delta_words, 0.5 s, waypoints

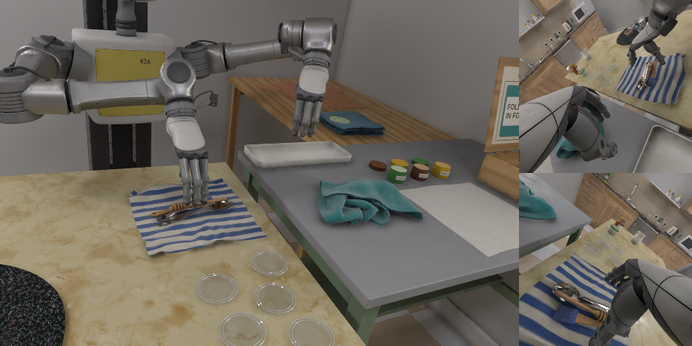R -96 413 755, 0 100 0, 40 0 -92, 104, tips 9 -9 133, 25 111 135, 6 112 135, -11 112 132. L 140 306 928, 1 100 8, 9 -8 99, 47, tips 13 -19 134, 25 -82 135, 7 -82 135, -11 -83 132. Base. Camera 1245, 6 44 90, 99 -13 0

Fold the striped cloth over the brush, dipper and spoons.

R left 17 down 6 near 46 ccw 2 close 39t504521501i500479500m500478500r500478500 L left 38 down 27 near 88 tipnear 3 ccw 19 close 17t501486499i500509499m500505500r500503500 B500500500
